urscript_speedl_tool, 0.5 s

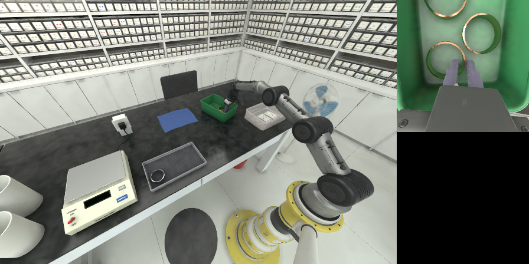R 205 585 821, -9 97 24, 76 -8 64, 14. Camera 1410, 0 69 72, 100 0 0

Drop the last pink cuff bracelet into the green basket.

speedl(in_tool([0.008, 0.003, -0.029, 0.00, 0.00, 0.00]), a=5)
rq_move(158)
